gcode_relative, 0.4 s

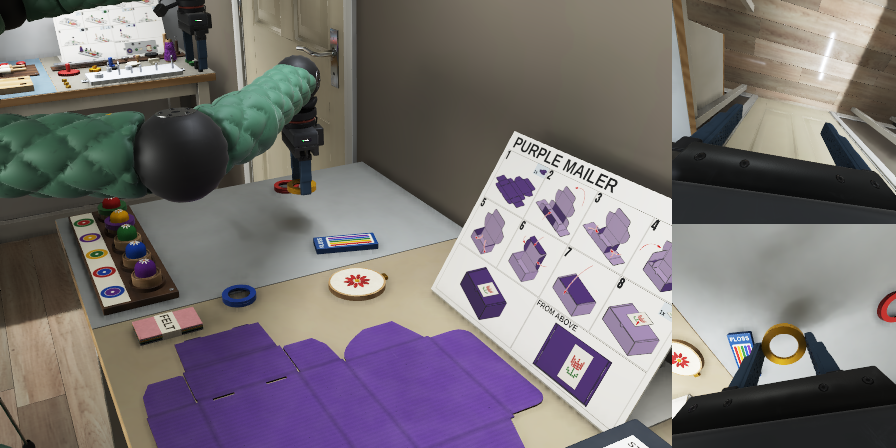R 840 -176 101, 1 0 -100, 16 99 0, 57. L 810 416 232, 0 0 -100, 0 100 0, 110. Base. Camera 321 -1417 647, 39 81 -43, 90 -44 -1

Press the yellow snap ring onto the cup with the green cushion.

T1 G91 G1 X-90.5 Y13.7 Z-0.4 A-0.2 B-0.2 C2.1 S47.0
